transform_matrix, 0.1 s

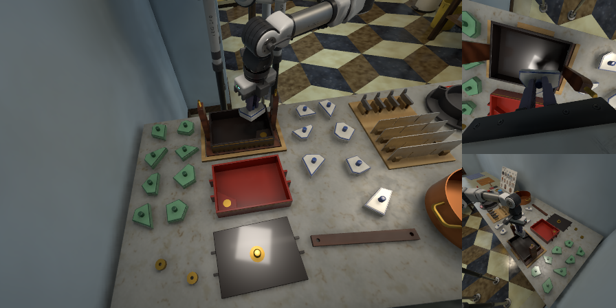R 643 -54 160, -11 -6 -99, -45 89 -1, 14. Base. Camera 1134 -131 623, -56 -2 -83, 10 99 -9
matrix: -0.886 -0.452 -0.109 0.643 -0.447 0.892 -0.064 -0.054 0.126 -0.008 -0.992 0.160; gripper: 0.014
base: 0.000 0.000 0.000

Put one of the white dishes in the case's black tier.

matrix: -0.958 -0.256 -0.128 0.597 -0.254 0.967 -0.038 -0.044 0.133 -0.004 -0.991 0.142; gripper: 0.000
